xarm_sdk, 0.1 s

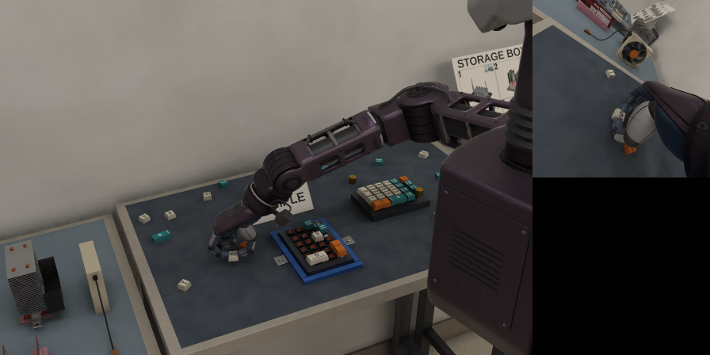R 535 96 17, 2 2 -100, 57 82 3, 6, tips 14 25 90, 15 51 92, 5 36 57, -8 34 51, -18 34 46. Base. Camera -265 585 758, 69 -50 -52, -60 -80 -4
arm.set_servo_cartesian([534.9, 95.6, 17.2, 178.2, 0.3, 145.5])
arm.set_gripper_position(63)
arm.move_thumb(14.4, 25.3, 90.4)
arm.move_index(14.9, 51.2, 91.9)
arm.move_middle(5.4, 36.5, 57.1)
arm.move_ring(-8.2, 34.4, 51.0)
arm.move_little(-17.7, 33.7, 46.1)
base.move(0.0, 0.0, 0.0)

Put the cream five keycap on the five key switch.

arm.set_servo_cartesian([512.8, 55.6, 22.6, 178.2, 0.2, 124.0])
arm.set_gripper_position(0)
arm.move_thumb(14.6, 28.3, 89.2)
arm.move_index(15.8, 49.2, 90.8)
arm.move_middle(5.3, 36.4, 57.5)
arm.move_ring(-8.2, 34.6, 50.8)
arm.move_little(-17.4, 33.8, 46.1)
base.move(0.1, 0.1, 0.0)
